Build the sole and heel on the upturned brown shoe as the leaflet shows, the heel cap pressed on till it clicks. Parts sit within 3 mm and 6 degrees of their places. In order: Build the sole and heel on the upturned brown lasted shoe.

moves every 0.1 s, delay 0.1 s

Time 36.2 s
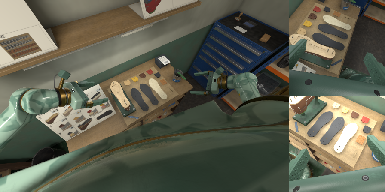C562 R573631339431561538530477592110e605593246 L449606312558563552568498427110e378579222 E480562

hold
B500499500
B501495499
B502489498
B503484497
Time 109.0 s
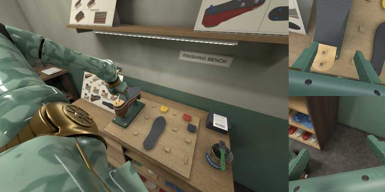C537 R615640185514561578597477501110e548579111 L474596372517593532588500452068e408512322 E552537

L553502506501500499500
L553507504502501499500
L553512503
L551515503502500498500e532594527
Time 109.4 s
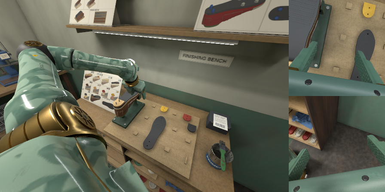C537 R615640185514561578597477501110e548579111 L497598374518593533587500451072e417537339 E552537

L549516503e541589517
L551516502502500499500
L552518501503500499500
L552517501
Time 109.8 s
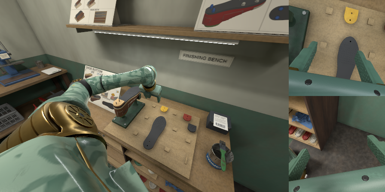C538 R615639185514561578597477501110e548579111 L519606375520591535588499452072e437569344 E552537

L551518500503501499500
L550518501
L551518502502501498500
L551517502503501498500
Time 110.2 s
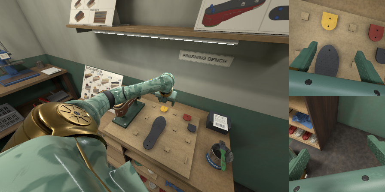C538 R615639185514561578597477501110e548579111 L541614375521591537588499452072e460581343 E552537

L550517502
L550518503503501499500
L549520503
L547522503502500498500
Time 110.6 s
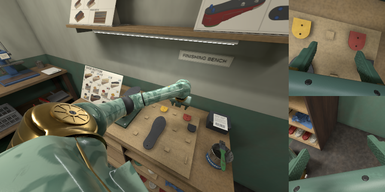C538 R615639185514561578597477501110e548579111 L563623376522590539587500451072e481584338 E552537

L541526503
L535529503502501499500
L521524503
L509517502
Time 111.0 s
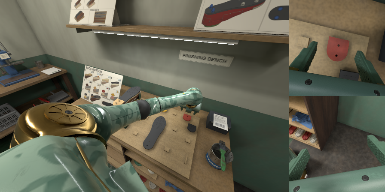C538 R615639185514561578597477501110e548579111 L577634376522589539587500451072e494583332 E552537

L502508502
L500502502
hold
hold
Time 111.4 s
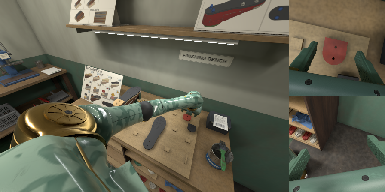C538 R615639185514561578597477501110e548579111 L578637377523589540587500451072e497583330 E552537

hold
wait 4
L500505501
L500511501
L500517500
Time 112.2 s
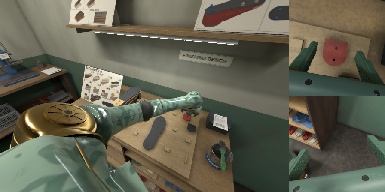C537 R615639185514561578597477501110e548579111 L578639377523589540587500451072e498583330 E552537

L500520499
L500516500
L499509500
L499503500
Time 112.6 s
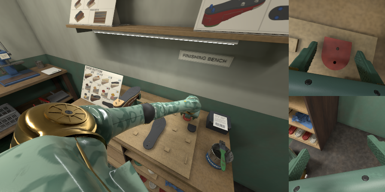C538 R615639185514561578597477501110e548579111 L578646377523589540587500451072e500584328 E552537

L500501500
hold
L500499499500500500469
hold
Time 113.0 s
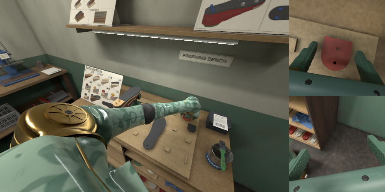C538 R615639185514561578597477501110e548579111 L578647377523589540587500451057e500585328 E552537

hold
hold
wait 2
L497492500
L493482500
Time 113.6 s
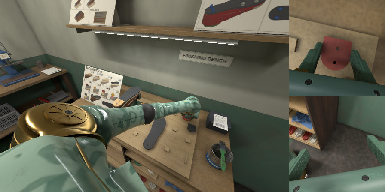C538 R615639185514561578597477501110e548579111 L578645377523589540587500451054e499585329 E552537

L482474499
L471468498
L462467498
L456469498
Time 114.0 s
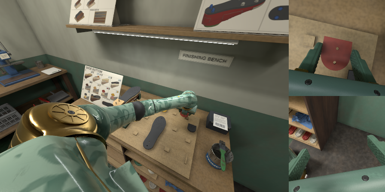C538 R615639185514561578597477501110e548579111 L569634377524588541587499451054e489586333 E552537

L453471497
L452473497
L451474497
L450475497
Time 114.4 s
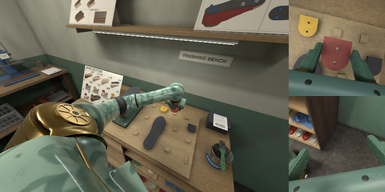C538 R615639185514561578597477501110e548579111 L546620375524588541587499451054e462584341 E552537

L450476497
L450476497
L450476498
L450475498
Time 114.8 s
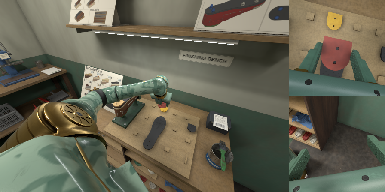C538 R615639185514561578597477501110e548579111 L524610374524588540587499451054e440572343 E552537

L450475497
L450476497
L451476496
L451476496
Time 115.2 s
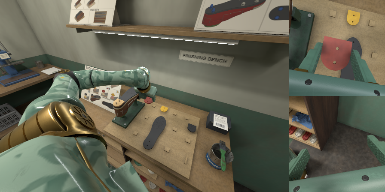C538 R615639185514561578597477501110e548579111 L505601373523588540587499451054e423553341 E552537

L450477496
L448479497e479430456
L446483497e478453454
L446490498e480467456
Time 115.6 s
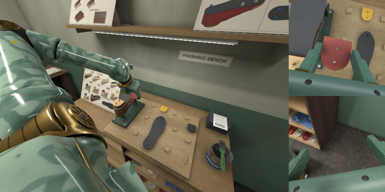C537 R615640185514561578597477501110e548579111 L480591372523589540587499451054e409510322 E552537

L449502498e484481464
L455512498e487492474
L470517499e492501488
L486516500
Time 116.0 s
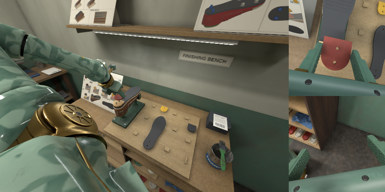C537 R615640185514561578597477501110e548579111 L463594371523589540587499451054e404505311 E552537

L495510500
hold
hold
hold
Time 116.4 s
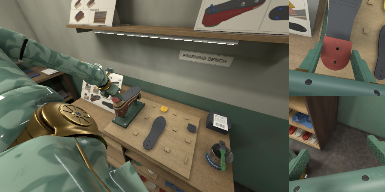C537 R615639185514561578597477501110e548579111 L461598371523589540587499451054e403506311 E552537

L500500500
hold
L500500500
hold
L500500500
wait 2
L500501499
L501503499
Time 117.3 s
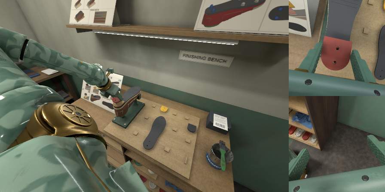C537 R615639185514561578597477501110e548579111 L461598371523589540587499451054e403507311 E552537

L501504499
L500503500
L500502500
L500502500
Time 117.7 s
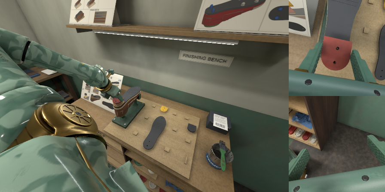C538 R615639185514561578597477501110e548579111 L461599371523589540587499451054e403507312 E552537

L500503500
L500504500
L500505500
L500505500
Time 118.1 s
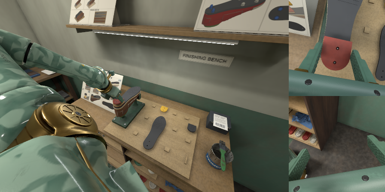C537 R615639185514561578597477501110e548579111 L461601371523589540587499451054e403509313 E552537

L499505500
L499506500
L500504500
hold
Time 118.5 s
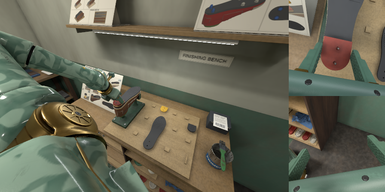C537 R615639185514561578597477501110e548579111 L461604371523589540587499451054e403510314 E552537

hold
L500501500500500500512
hold
hold
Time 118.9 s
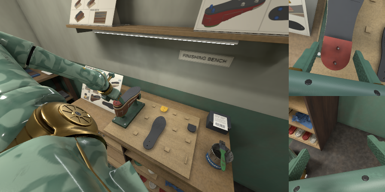C537 R615639185514561578597477501110e548579111 L461604370523589540587499451066e403510314 E552537

hold
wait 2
L502492501
L507484502
L521482507e505500508
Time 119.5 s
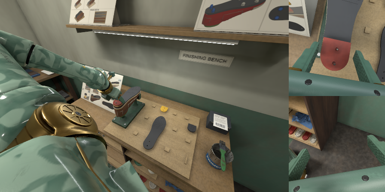C538 R615639185514561578597477501110e548579111 L462601371523589540587499451066e403508314 E552537

L536484513500500500504e510511522
L545493517499500500500e514523533
L550502519
L549511519499500501500
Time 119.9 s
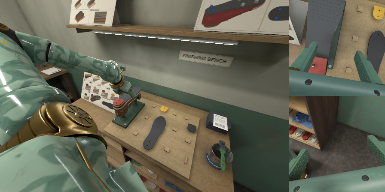C538 R615640185514561578597477501110e548579111 L481597378523589539587499451070e409518327 E552537

L548517518498500501500
L546521517498500501500
L545524517
L544526517499499501500e542572517
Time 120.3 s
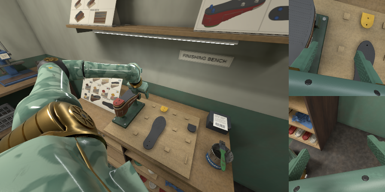C538 R615639185514561578597477501110e548579111 L501606385521591535587499451070e422550341 E552537

L545527516499499501500e549559512
L546526516499500501500
L545527516
L544528516500501501500
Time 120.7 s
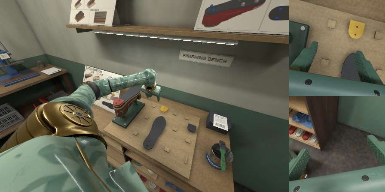C538 R615639185514561578597477501110e548579111 L519617391519593532587499452070e438568345 E552537

L542530516500501501500
L538532514
L531533512501500500500
L519528508
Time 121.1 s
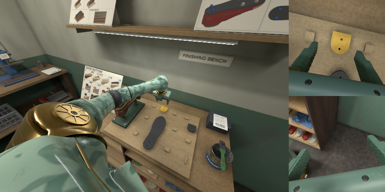C538 R615640185514561578597477501110e548579111 L537632398518594530587499451070e465580343 E552537

L509520504
L503509502
L500502501
hold
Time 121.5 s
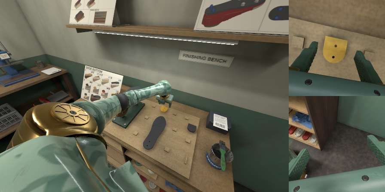C538 R615639185514561578597477501110e548579111 L540638399518593531587499451070e469581342 E552537

hold
L499505501
L499512501
L500518501
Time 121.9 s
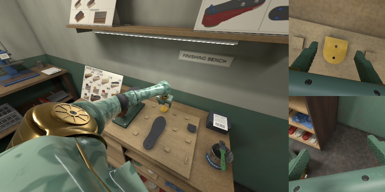C537 R615639185514561578597477501110e548579111 L540640399518593532587500451070e470582341 E552537

L500520500499500500500
L499516500
L500509500
hold
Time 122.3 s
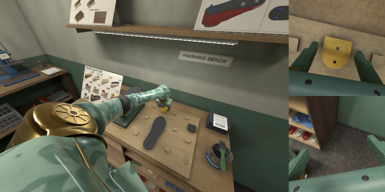C538 R615639185514561578597477501110e548579111 L540647399518593531587499451070e472584340 E552537

hold
L499500500501500500469
hold
hold
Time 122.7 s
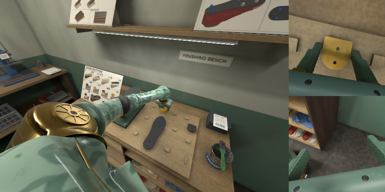C538 R615639185514561578597477501110e548579111 L540648399518593531587500451053e472584340 E552537

hold
hold
hold
L498492499
L495483498
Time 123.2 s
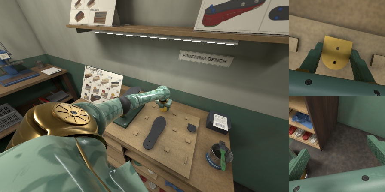C538 R615639185514561578597477501110e548579111 L540647399518593531587500451052e472584340 E552537

L487473495
L479466493
L470463489
L466464487
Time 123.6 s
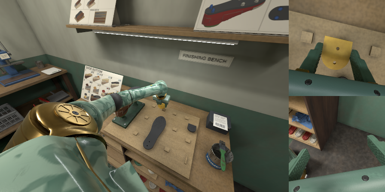C538 R615639185514561578597477501110e548579111 L531633396519593532587500451052e457579343 E552537

L463466486
L461467486
L460469486
L461469486
